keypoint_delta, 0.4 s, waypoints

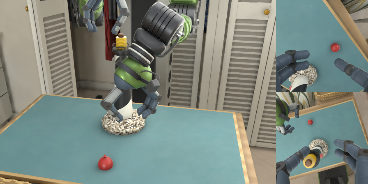R -93 174 768, -16 92 -36, -92 -1 39, 51, tips 0 -35 145, 12 34 146, -12 34 146. L -17 355 592, -5 100 -2, -86 -5 -51, 46, tips 0 32 129, 12 -31 130, -12 -31 131. Base. Camera 499, 0 43 90, 100 0 0

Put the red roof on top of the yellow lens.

R394540521505473450470474457t500491500i500509500m500508500 L439559491496500496503501500t500500500i500500500m500501500
